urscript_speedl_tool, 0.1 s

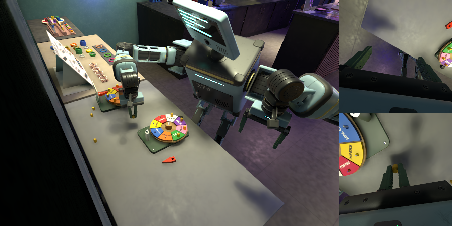R -157 649 726, 0 100 0, -94 0 -33, 13. L 330 475 442, 0 100 0, -80 0 60, 110. Base. Camera 740, 3 65 76, 100 -5 0

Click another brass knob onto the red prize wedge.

speedl(in_tool([0.024, -0.247, 0.005, 0.00, 0.00, 0.00]), a=5) # right
rq_move(240) # right
speedl(in_tool([0.000, 0.000, 0.000, 0.00, 0.00, 0.00]), a=5) # left
rq_move(0) # left
set_base([0.000, 0.000, 0.00])
